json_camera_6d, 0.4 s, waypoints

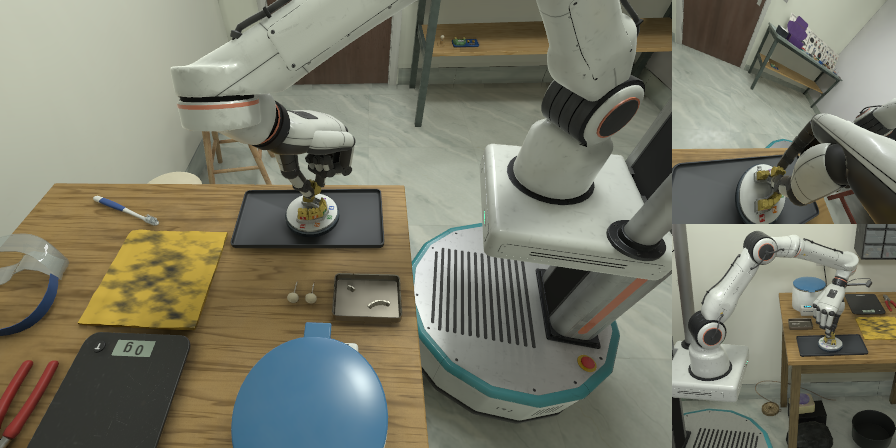R -41 -74 659, 8 63 78, 65 -62 44, 0, tips 21 51 177, 22 83 178, 9 63 97, -14 58 85, -31 57 77. Base. Camera 528, -5 -65 -76
{"arm": {"position": [-0.041, -0.074, 0.659], "rotation": [-0.760, -0.467, 0.452, 0.645, -0.625, 0.440], "gripper": 0.000, "thumb": [0.021, 0.051, 0.177], "index": [0.022, 0.083, 0.178], "middle": [0.009, 0.063, 0.097], "ring": [-0.014, 0.058, 0.085], "little": [-0.031, 0.057, 0.077]}, "base": [0.000, 0.000, 0.000]}

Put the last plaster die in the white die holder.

{"arm": {"position": [-0.040, -0.074, 0.660], "rotation": [-0.759, -0.464, 0.457, 0.646, -0.626, 0.438], "gripper": 0.000, "thumb": [0.022, 0.055, 0.176], "index": [0.023, 0.079, 0.177], "middle": [0.009, 0.062, 0.096], "ring": [-0.014, 0.058, 0.085], "little": [-0.030, 0.057, 0.078]}, "base": [0.000, 0.000, 0.000]}
